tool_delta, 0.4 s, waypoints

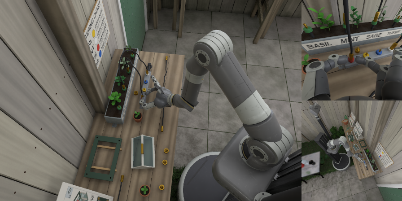R -73 1086 655, -80 46 40, 45 1 89, 18, tips 0 -22 157, 30 120 161, 0 19 159, -30 114 165. Base. Camera 1150, -3 87 50, 100 3 0

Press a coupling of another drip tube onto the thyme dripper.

R500517474503495489506t500497501i500505495m500503501r500510492 B500500500
